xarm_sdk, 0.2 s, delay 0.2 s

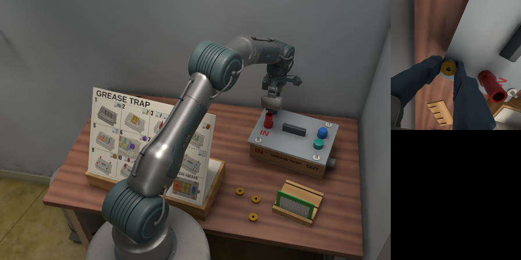R 471 -521 138, 1 0 -100, -88 48 0, 27. Base. Camera -573 -78 1197, 69 -10 -72, -20 -98 -6
arm.set_servo_cartesian([471.3, -520.9, 138.0, -179.8, 0.4, -118.7])
arm.set_gripper_position(258)
base.move(0.0, 0.0, 0.0)

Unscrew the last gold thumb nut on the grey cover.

arm.set_servo_cartesian([469.9, -533.1, 139.4, -180.0, -0.1, -69.6])
arm.set_gripper_position(221)
